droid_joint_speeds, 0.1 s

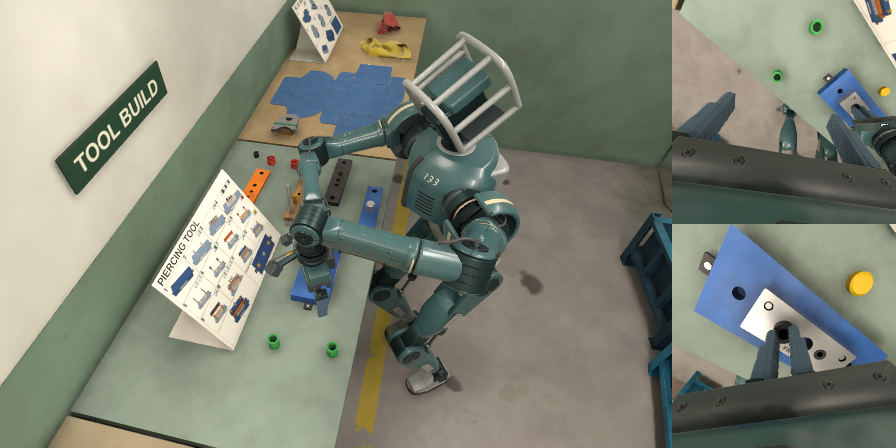R joints 79 10 -79 91 -101 99 59, 429 22 73, 0 0 -100, 34 -94 0, 13. L joints 134 40 -120 80 -58 97 -147, 491 268 297, 0 0 -100, 0 -100 0, 110. Torso joints 376. Base. Camera 598 821 1122, -19 -65 -74, -96 29 -2

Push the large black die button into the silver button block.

[-0.06, -0.04, -0.07, -0.09, -0.03, -0.03, -0.06, 0.88, 0.01, 0.00, 0.00, 0.01, 0.00, 0.00, 0.01, 0.00, -0.001, 0.000, 0.000, 0.00]
